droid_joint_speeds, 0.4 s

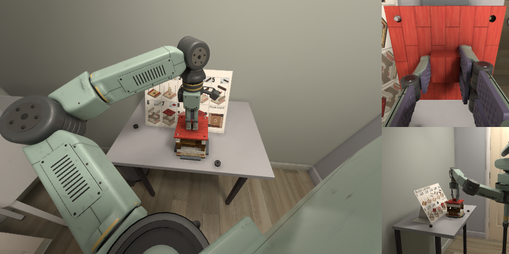R joints -25 108 69 113 65 101 32, 554 -236 975, -1 0 -100, -81 59 0, 31. Torso joints 598. Base. Head -30 45. Camera 226 -40 1330, 61 -35 -71, -50 -87 0

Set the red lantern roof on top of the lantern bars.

[0.00, -0.01, 0.02, 0.00, 0.02, -0.01, 0.01, 0.81, 0.000, 0.000, 0.000, 0.000, 0.00, 0.00]
